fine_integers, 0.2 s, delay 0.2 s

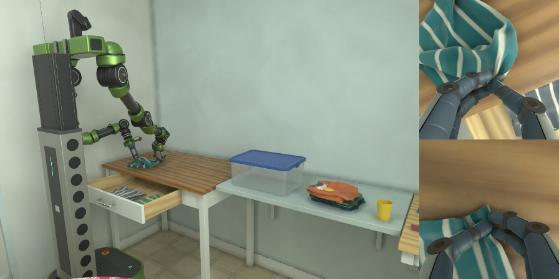R 646 82 796, 19 4 -98, 21 -98 0, 0, tips 0 -5 140, 12 7 144, -12 8 143. L 433 92 870, 34 -2 -94, -52 -84 -17, 0, tips 0 6 145, 12 -4 147, -12 -4 147. Base. Camera -866 -1597 1400, 77 61 -20, 62 -79 -2
64588,8208,79552,-30912,-3225,-3004,0,0,-471,13981,1152,731,14365,-1151,773,14292,43255,9185,86965,-28964,8580,-5166,0,0,573,14532,1152,-448,14692,-1151,-351,14678,0,0,0

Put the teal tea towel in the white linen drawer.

64379,8581,79438,-30905,-3229,-2991,0,0,833,13275,1151,-554,13758,-1152,-422,13785,43262,9202,86969,-28975,8572,-5168,0,0,-2101,12881,1151,1708,13472,-1151,1706,13525,-14,1,0
